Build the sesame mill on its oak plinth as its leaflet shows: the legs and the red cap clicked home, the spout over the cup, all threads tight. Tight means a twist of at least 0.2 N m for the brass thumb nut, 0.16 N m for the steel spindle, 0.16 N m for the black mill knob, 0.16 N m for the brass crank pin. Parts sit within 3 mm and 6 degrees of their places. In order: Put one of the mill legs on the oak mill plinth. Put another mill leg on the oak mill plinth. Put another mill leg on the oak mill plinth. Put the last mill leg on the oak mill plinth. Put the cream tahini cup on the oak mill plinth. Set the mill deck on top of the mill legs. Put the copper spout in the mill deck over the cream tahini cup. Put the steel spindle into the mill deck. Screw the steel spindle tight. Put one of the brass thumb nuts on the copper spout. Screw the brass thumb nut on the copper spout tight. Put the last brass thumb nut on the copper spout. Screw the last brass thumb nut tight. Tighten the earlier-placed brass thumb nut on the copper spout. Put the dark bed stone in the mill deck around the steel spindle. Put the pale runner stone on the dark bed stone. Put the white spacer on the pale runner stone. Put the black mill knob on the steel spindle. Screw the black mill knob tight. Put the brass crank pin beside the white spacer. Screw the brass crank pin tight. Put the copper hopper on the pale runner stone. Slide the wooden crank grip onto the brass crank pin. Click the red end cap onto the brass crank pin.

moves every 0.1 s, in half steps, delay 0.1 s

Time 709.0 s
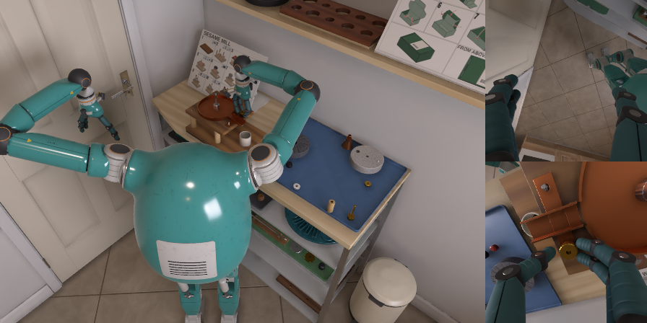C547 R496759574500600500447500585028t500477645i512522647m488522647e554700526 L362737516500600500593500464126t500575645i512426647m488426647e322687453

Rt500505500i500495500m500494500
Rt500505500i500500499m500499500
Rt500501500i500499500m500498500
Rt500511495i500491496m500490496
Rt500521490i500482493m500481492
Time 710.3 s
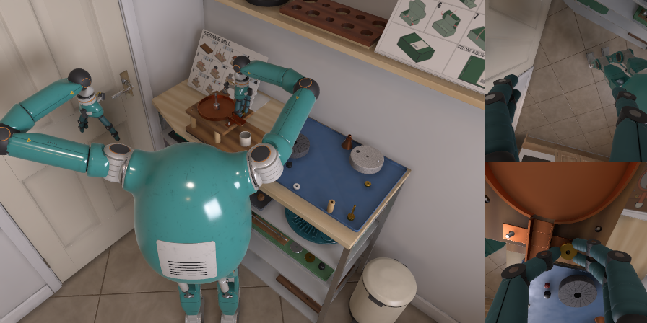C547 R496759574500600500551500586015t500485645i512516646m488516646e553697526 L362737516500600500593500464126t500575645i512426647m488426647e322687453

R496500502500616500500
R498500502500618500500
R498500504500618500500
R498500504500616500500
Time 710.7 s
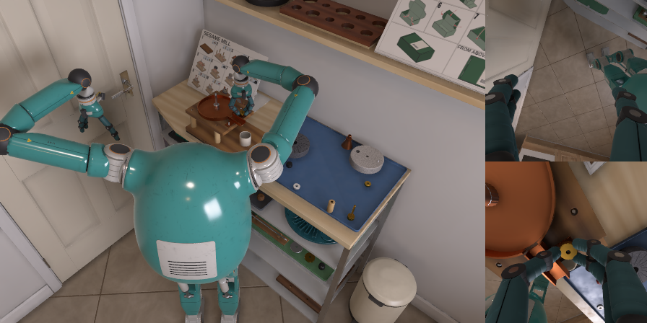C547 R495759575500600500598500518015t500485645i512516646m488516646e552694526 L362737516500600500593500464126t500575645i512426647m488426647e322687453

R500500502500616500500e494482496
R500500502500616500500
R500500504500616500500
R502500502500616500500
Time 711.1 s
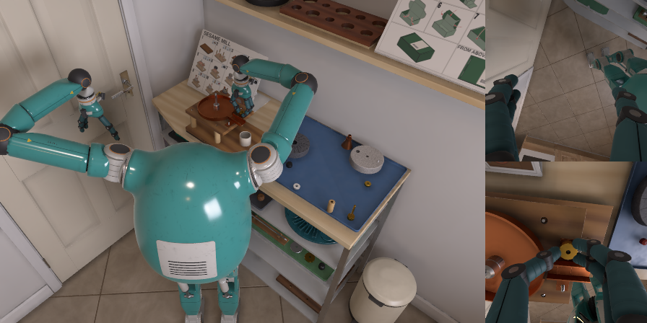C547 R495760575500600500578500437015t500485645i512517646m488516646e551691526 L362737516500600500593500464126t500575645i512426647m488426647e322687453

R502500502502618500500
R502500502500618500500e494480494
R504500500500616500500
R502500500500616500500
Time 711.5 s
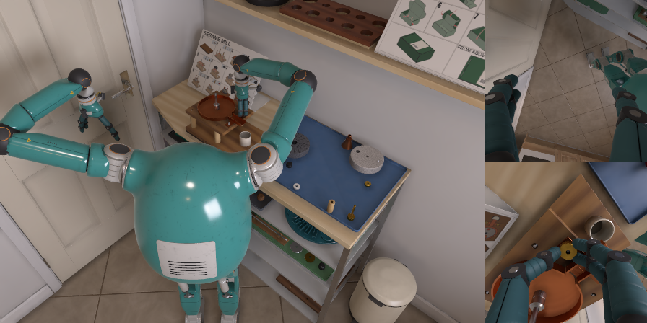C547 R496759576500600500503500400015t500485645i512516646m488516646e550688525 L362737516500600500593500464126t500575645i512426647m488426647e322687453

R502500500500616500500
R502500498500616500500
R502500498500616500500e490476495
R502500498500616500500
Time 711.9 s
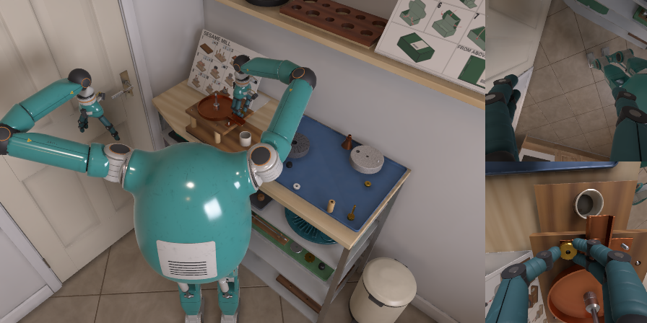C547 R497760575500600500426500432015t500484645i512516646m488516646e548685524 L362737516500600500593500464126t500575645i512426647m488426647e322687453

R502500496500618500500
R500500496500616500500
R500500496500608500500
R500500498500570500500
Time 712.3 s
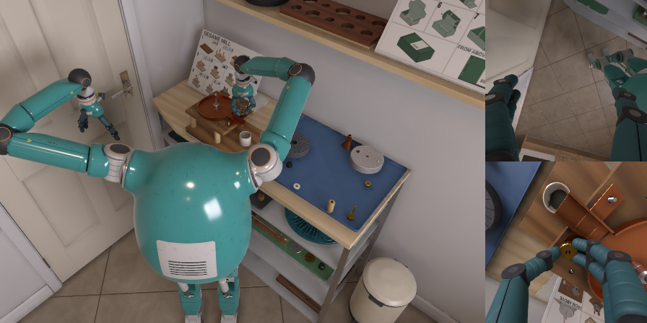C547 R497760575500600500401500511015t500485645i512516646m488516646e547680523 L362737516500600500593500464126t500575645i512426647m488426647e322687453

hold
hold
hold
R500500500500496500500t500514494i500489496m500489496
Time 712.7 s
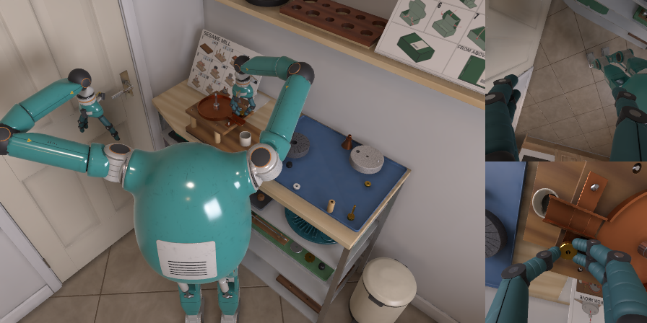C547 R497760575500600500405500531015t500485645i512516646m488516646e546679522 L362737516500600500593500464126t500575645i512426647m488426647e322687453

R500498500500488500500t500499500i500499500m500499500
R500496500500476500500t500499500i500501500m500501500
R500492500500462500500t500498500i500503500m500502500
R500488502500432500500t500497500i500504500m500503500
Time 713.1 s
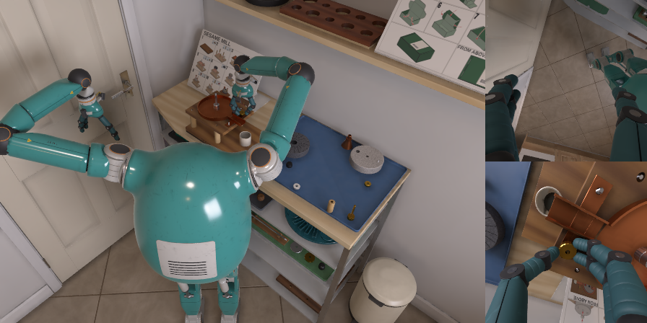C547 R497759575500600500402500519019t500482645i512518647m488518647e546679522 L362737516500600500593500464126t500575645i512426647m488426647e322687453

R500488502500404500500m500503500e504508502
R500494502500390498500t500497500m500503500
R498496504500388500500t500497500
R498500502500388500500i500501500
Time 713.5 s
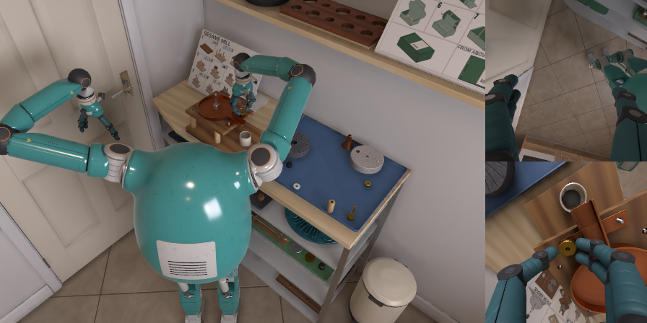C547 R497757575500600500413500451025t500479645i512521647m488521647e547681523 L362737516500600500593500464126t500575645i512426647m488426647e322687453

R498498502500388500500t500498500m500501500
R498500500500388500500
R498502500500388500500
R496500500500388500500e504510504
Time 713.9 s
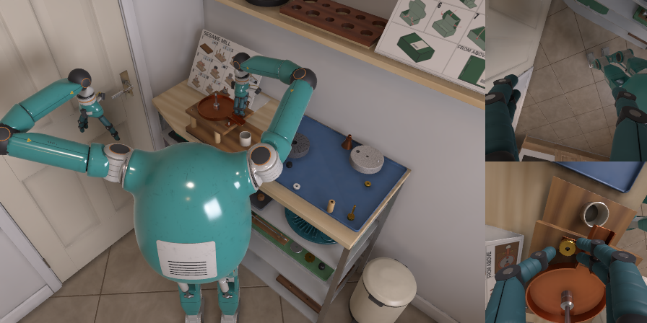C547 R496757575500600500477500403028t500477645i512522647m488522647e549686524 L362737516500600500593500464126t500575645i512426647m488426647e322687453

R496500500500388500500
R498500500500388500500
R498498500502388500500
R498500496500386500500
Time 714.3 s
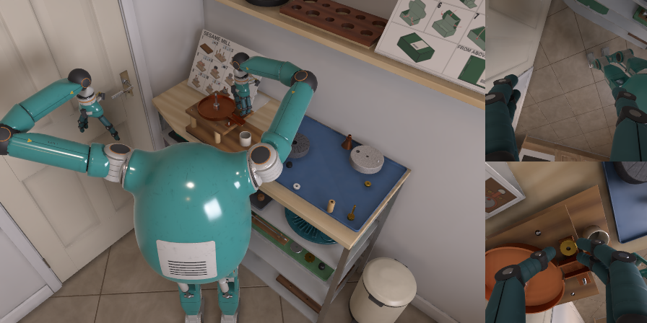C547 R496757576500600500556500417028t500477645i512522647m488522647e550689525 L362737516500600500593500464126t500575645i512426647m488426647e322687453

R498500496500386500500e504510502
R500500498500388500500
R500500498500388500500
R500502496500388500500
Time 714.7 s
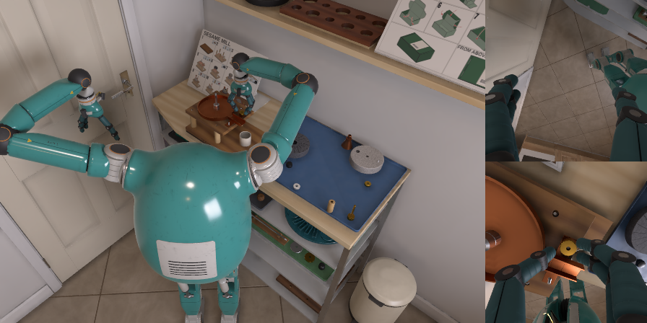C547 R495757575500600500599500486028t500477645i512522647m488522647e551692526 L362737516500600500593500464126t500575645i512426647m488426647e322687453

R500502496500388500500
R502500498500388500500e504508500
R502500498500388500500
R502498498500388500500
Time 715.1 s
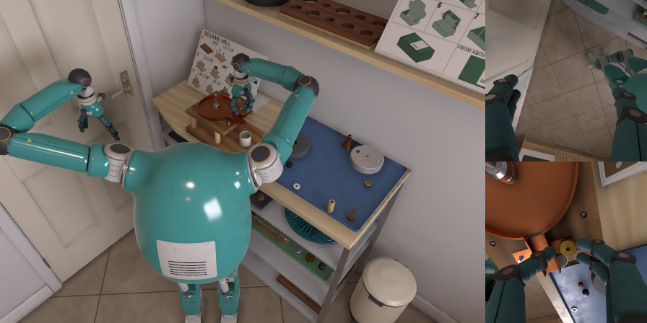C547 R495757574500600501577500564028t500477645i512522647m488522647e553695526 L362737516500600500593500464126t500575645i512426647m488426647e322687453

R504502498500388500500
R504500500500388500500
R502500502500388500500e500506502
R502502502500388498500
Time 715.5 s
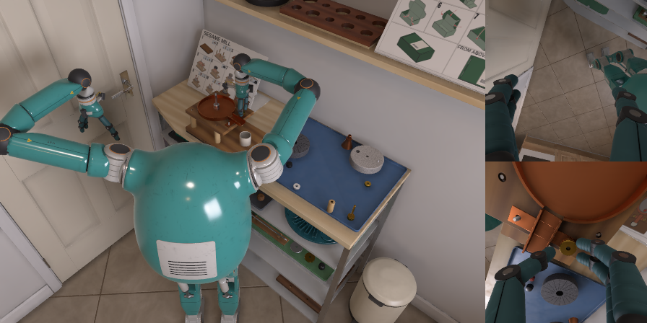C547 R496757574500600500505500600028t500477645i512522647m488522647e554698526 L362737516500600500593500464126t500575645i512426647m488426647e322687453

R502502500500394500500
R502510500500432500500
R502516500
R500512500
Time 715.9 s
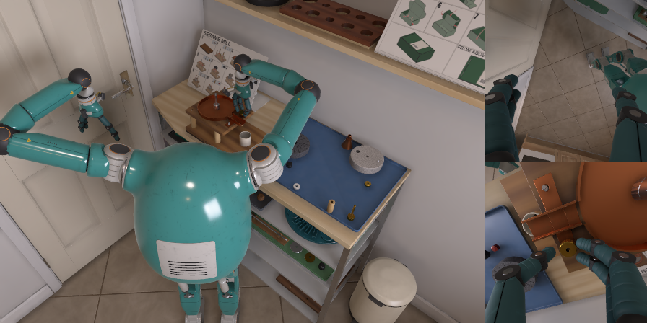C547 R496758574500600501447500585028t500477645i512522647m488522647e554700526 L362737516500600500593500464126t500575645i512426647m488426647e322687453

R498504500
hold
R500500500
Rt500504500i500496500m500495500
Ri500495500m500494500
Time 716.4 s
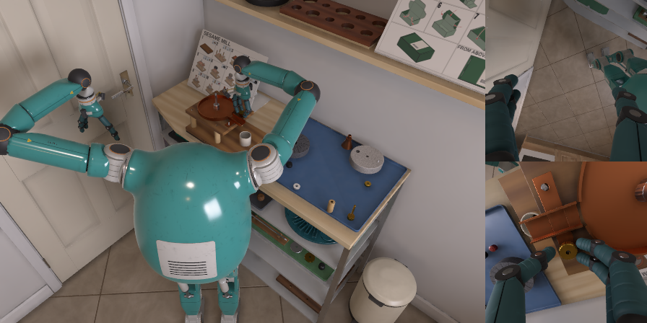C547 R496759574500600501447500585028t500477645i512522647m488522647e554700526 L362737516500600500593500464126t500575645i512426647m488426647e322687453

Rt500505500
R498500500t500505500i500495500m500497500
Rt500504500i500500499m500500499
Rt500504499i500496499m500495499
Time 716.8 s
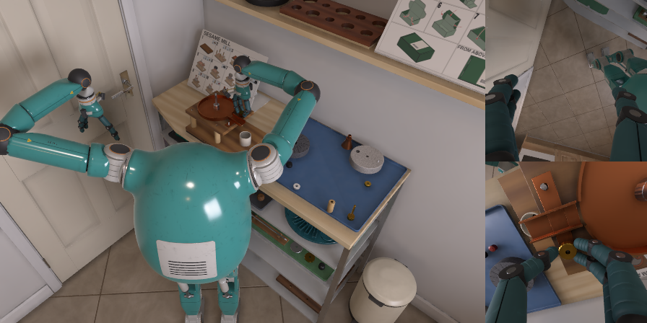C547 R496759574500600501447500585020t500481645i512518647m488518647e554700526 L362737516500600500593500464126t500575645i512426647m488426647e322687453

Rt500515494i500488496m500486495
Rt500524488i500479492m500478491
R500500500500508500500t500527485i500478490m500476489
R500500500500546500500t500525487i500480492m500478491
R498500500500590500500t500519491i500486495m500482493
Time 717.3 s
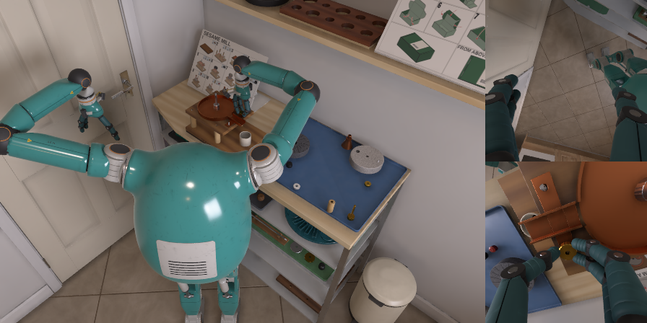C547 R496760574500600500449500586015t500484645i512515646m488516646e554700527 L362737516500600500593500464126t500575645i512426647m488426647e322687453

R498500500500612500500e494484498
R498500500500616500500t500520490i500485494
R498500500500616500500t500523489i500482493m500479492
R498500500500616500500t500526487i500480492m500477490
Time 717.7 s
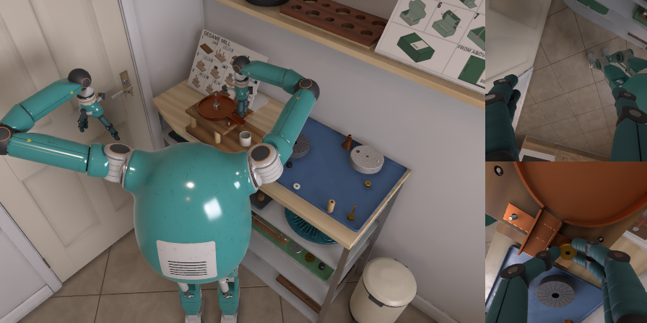C547 R496760574500600501521499598015t500484645i512516646m488516647e553698526 L362737516500600500593500464126t500575645i512426647m488426647e322687453

R498500500500618502500t500527486i500479491m500476489e496486498
R498500500500618502500t500524487i500481492m500477490
R498500502500616500500t500519491i500486494m500482493
R498500502498616500500t500521490i500484494m500480492
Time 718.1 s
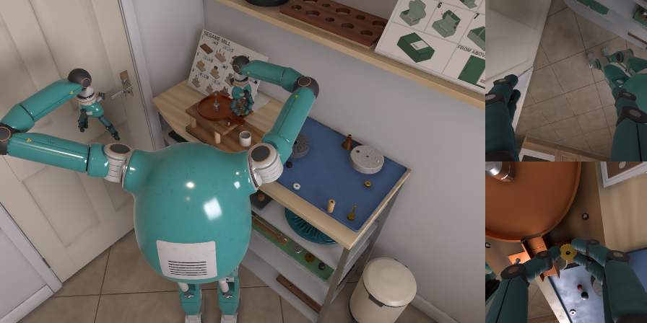C547 R495760575500600501588500548015t500484645i512515646m488516647e553696526 L362737517500600500593500464126t500575645i512426647m488426647e322687453

R498500502500616500500t500524488i500481492m500478490e494484498
R498500502500616500500t500527486i500479491m500475489
R500500502500616500500
R500500502500616502500
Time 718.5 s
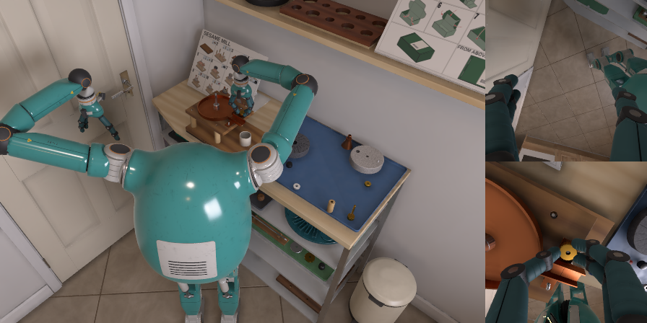C547 R495760575501600500594499465015t500484645i512515646m488516647e551693526 L362737516500600500593500464126t500575645i512426647m488426647e322687454

R500500502502618502500e496482496
R500500502502618500500
R500500500500616500500
R500500500500616500500
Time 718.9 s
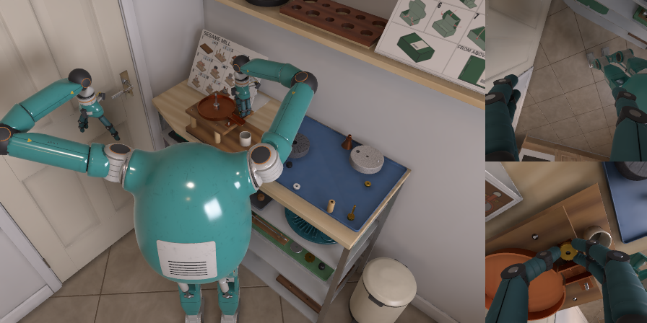C547 R496760576501600500534500406015t500484645i512515646m488516647e550690525 L362737516500600500593500464126t500575645i512426647m488426647e322687454

R500500500500616500500
R500500500500616500500e492480495
R500500500502616500500
R500500500502618500500
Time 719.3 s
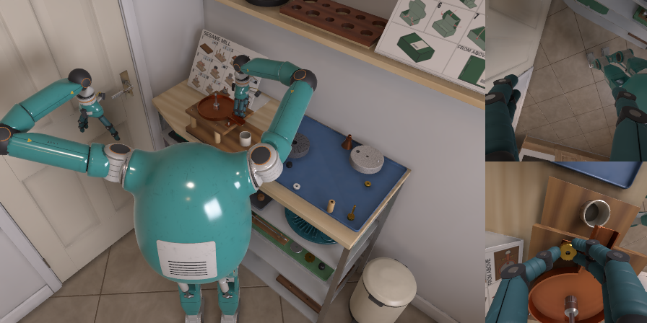C547 R496760575500600499452500412014t500484645i512515646m488516647e549687525 L362737516500600500593500464126t500575645i512426647m488426647e322687453

R500500500500618500500
R500500500500616500500
R500500498500616500500e488474493
R500500498500610500500
